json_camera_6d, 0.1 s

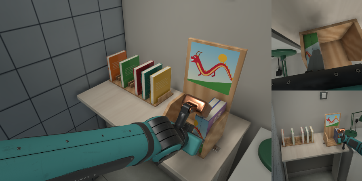R 187 150 594, 60 18 78, -70 -37 62, 0. Base. Camera 1350, -6 -83 -55
{"arm": {"position": [0.187, 0.150, 0.594], "rotation": [-0.395, 0.914, 0.096, -0.697, -0.366, 0.616], "gripper": 0.000}, "base": [0.000, 0.000, 0.000]}

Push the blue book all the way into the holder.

{"arm": {"position": [0.186, 0.149, 0.593], "rotation": [-0.392, 0.915, 0.094, -0.697, -0.362, 0.619], "gripper": 0.000}, "base": [0.000, 0.000, 0.000]}
